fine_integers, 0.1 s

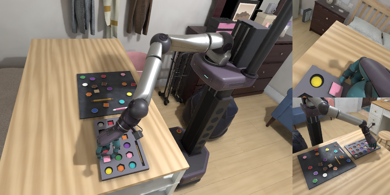R 718 309 933, 6 19 -98, 100 -3 5, 20, tips 14 23 124, 15 73 125, 6 44 65, -10 42 58, -21 41 53. Base. Camera 787 699 1591, -34 -69 -64, -93 33 14
71774,30862,93261,-21665,-21202,-2689,2030,1396,2322,12443,1478,7276,12549,633,4428,6467,-999,4193,5828,-2134,4070,5267,0,0,0

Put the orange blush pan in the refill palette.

71590,29490,94535,-21817,-21155,-2420,2812,1444,1643,12442,1484,7767,12553,633,4328,7167,-999,4193,6228,-2134,3970,5767,-16,-19,-1
